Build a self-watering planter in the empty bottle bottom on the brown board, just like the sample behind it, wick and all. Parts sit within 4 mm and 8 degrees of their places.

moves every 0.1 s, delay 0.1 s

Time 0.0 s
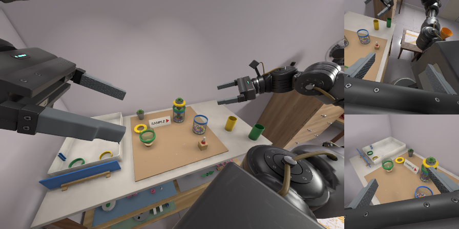C537 R554558367414542531527486595110e642550289 L482527289579556524531497405110e391534260 E459536

hold
R500498500 L500499500
R500495500e500495500 L500495500e500495500
R500490499e500489500 L500490499e500490500
R500484499e500484500 L500484499e500484500
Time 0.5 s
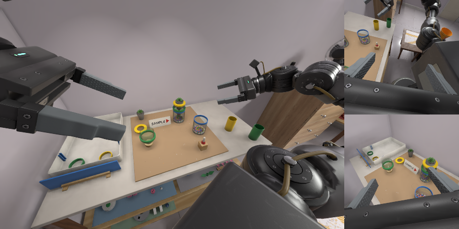C537 R554558367414542530527486595110e642550289 L482527289579556524531497405110e391535260 E459537

R500480499e500480500 L499480499e500480500
R499476500e500477501 L499476500e500476500
R499472500e500474501 L500472500e501472499
R500473500e500476501 L500473500e501473499
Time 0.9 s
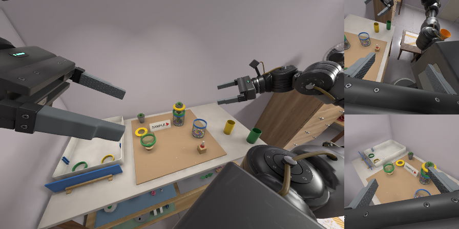C537 R554558367414542530527486595110e642551289 L482526289579556524531497405110e391535260 E459536

R500475500e500477500 L500475500e500476499
R500479500e500480500 L500479500e500480500
R500481500e500481500 L500481500e500481500
R500481500e500481500 L500481500e500481500
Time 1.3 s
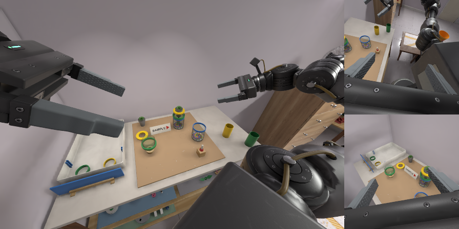C537 R554556367414542530527486595110e642550290 L482525289579556524531497405110e391534259 E459537

R500481500e500481500 L500481500e500481500
R500481499e500481500 L500481499e500481500
R500480499e500480500 L500480499e500481500
R500480500e500480500 L500481500e500481500
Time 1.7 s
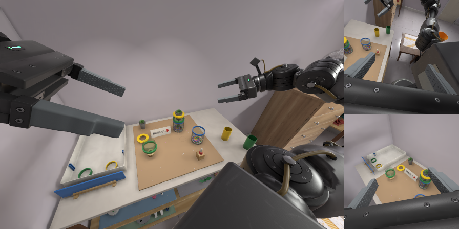C537 R554557366414542530527486595110e642550290 L482525289579556524531497405110e391534259 E459536

R500481500e500481500 L499481500e500481500
R500481500e500481500 L499481500e500481500
R500481500e500481500 L500481500e500481500
R500481500e500481500 L500481500e500481500
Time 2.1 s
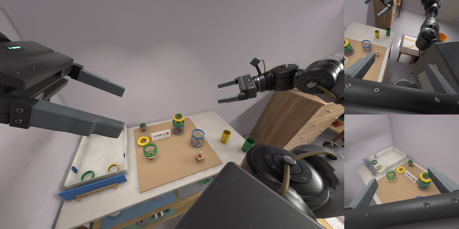C537 R554557367414542530527486595110e642550289 L482525289579556524531497405110e391534259 E459536

R500480499e500481500 L500480499e500481500
R499479499e500480500 L500480499e500480500
R499480500e500480500 L500480500e500480500
R500481500e500481500 L500481500e500481500
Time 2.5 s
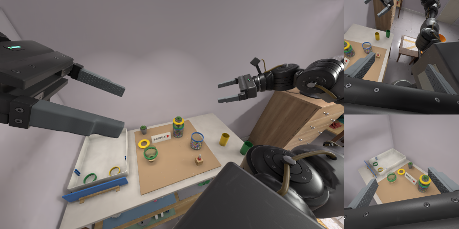C537 R554556366414542531527486595110e642550290 L482525289579556524531497405110e391534259 E459536

R500482500e500481500 L500482500e500482500
R500481500e500481500 L500482500e500482500
R500482500e500482500 L499482500e500482500
R500482499e500483500 L499482499e500482500
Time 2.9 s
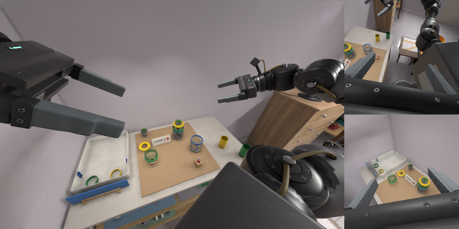C537 R554556367414542530527486595110e642550290 L482525289579556524531497405110e391534259 E459536

R500485499e500483499 L500484499e499484501
R500489500e500485499 L500489500e499489501
Re501492499 L500495500
hold
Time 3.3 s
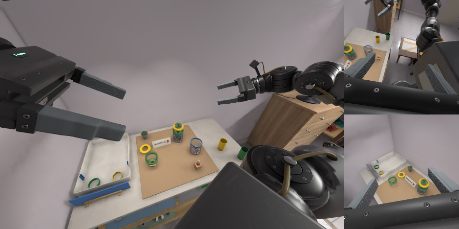C537 R554558367414542531527486595110e642550289 L482527289579556524531497405110e391534260 E459536

hold
hold
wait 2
B500500497
B500500490
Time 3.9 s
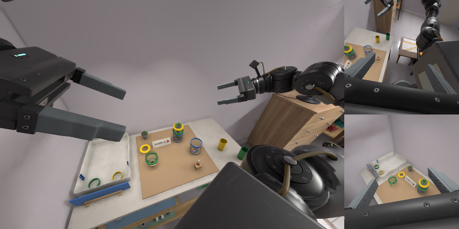C537 R554558367414542531527486595110e642550289 L482527289579556524531497405110e391534260 E459536

B501500480
B502500471
B502500463
R502500500 B502500456
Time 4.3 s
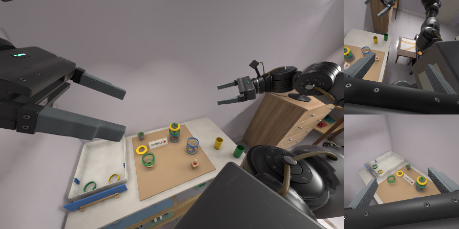C537 R554558367414542531527486595110e642550289 L482527289579556524531497405110e391534260 E459536

L501500500 B502500449
R501499499 B502500441
R501499499 B503500436
B503500429
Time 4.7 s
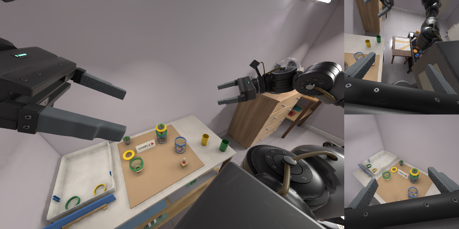C537 R554558367414542530527486595110e642550289 L482527289579556524531497405110e391534260 E459536

L501500500 B503500425
B503500421
B504500419
B504500416
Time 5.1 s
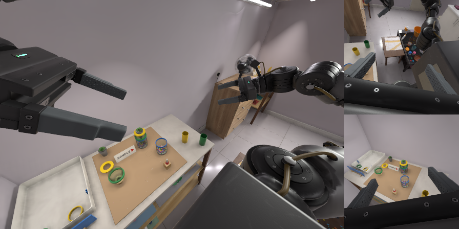C537 R554558366414542530527486595110e642550289 L482527289579556524531497405110e391534260 E459536

B504500416
R500499499 B504500414
B504500415
B503500418
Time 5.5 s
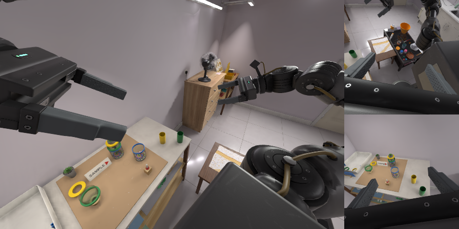C537 R554558366414542530527486595110e642550289 L482527289579556524531497405110e391534260 E459536

R500500499 B503500421
B504500425
B504500429
B503500433
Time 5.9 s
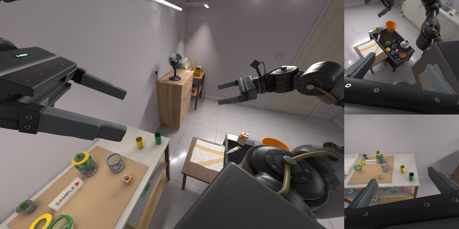C537 R554558366414542530527486595110e642550289 L482527289579556524531497405110e391534260 E459536

B502500440
B502500447
R499499499 B502500454
B502500461
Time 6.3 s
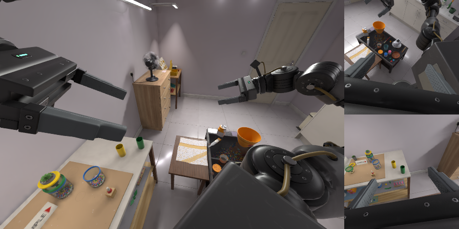C537 R554558366414542530527486595110e642550288 L482527289579556524531497405110e391534260 E459536

R498500500 B502500470
B501500479
R498500500 L498500499 B501500489
R498499500 B502500499
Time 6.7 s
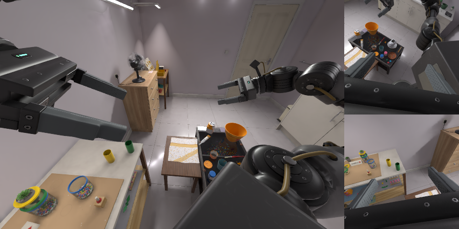C537 R554558366414542530527486595110e642550289 L482527289579556524531497405110e391534260 E459536

B507500514
B514500533
R495501502 L495500502 B521501550
B526501560
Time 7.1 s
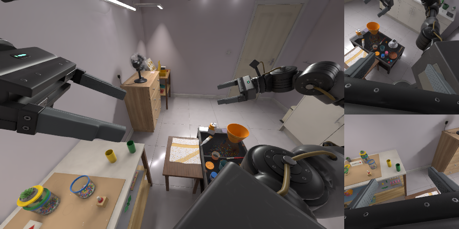C536 R554558367414541531527486595110e640550290 L482527289579557524531497405110e389534261 E459537

B528502562
B527501557
B521501547
B513500529
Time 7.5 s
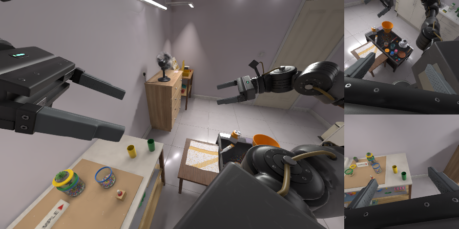C537 R553559366414542530527487595110e643550289 L482527289579556524531496405110e392534258 E459536

hold
R507499496 L506499497
hold
hold
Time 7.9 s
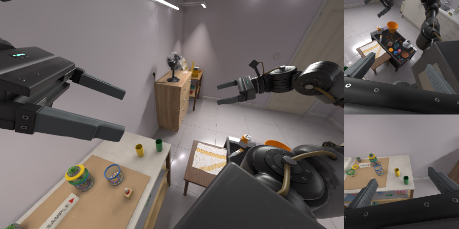C537 R554558367414542530527486595110e642550289 L482527289579556524531497405110e391534260 E459536

hold
hold
R498499500
hold
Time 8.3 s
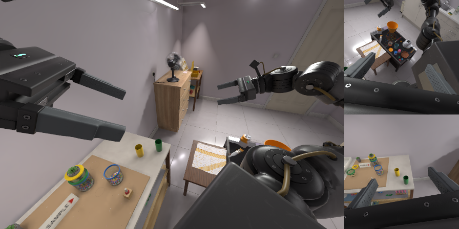C537 R554558366414542530527486595110e642550289 L482527289579556524531497405110e391534259 E459536

hold
hold
hold
E512505
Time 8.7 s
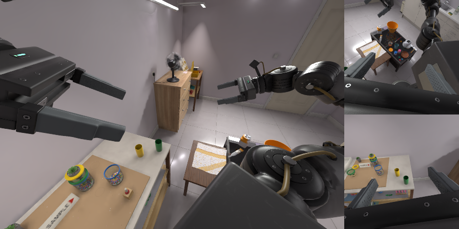C537 R554558367414542530527486595110e641550289 L482527289579556524531497405110e390534260 E459536

E537516
E572531
E604546
E625555
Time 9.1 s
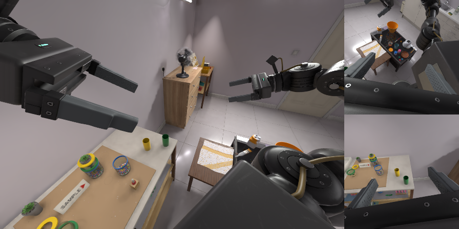C540 R570557360419542541539486591110e648548272 L490525292581556514519497402110e396533274 E466539

E630557
E618551
E590539
hold
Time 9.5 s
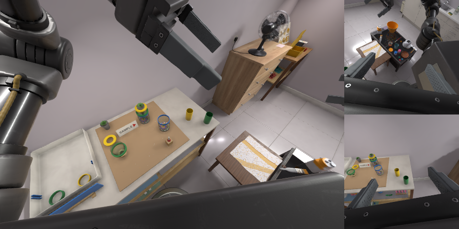C553 R627552311450542576579486559110e651544196 L523521292577556471467497406110e433528324 E496553

hold
hold
hold
hold
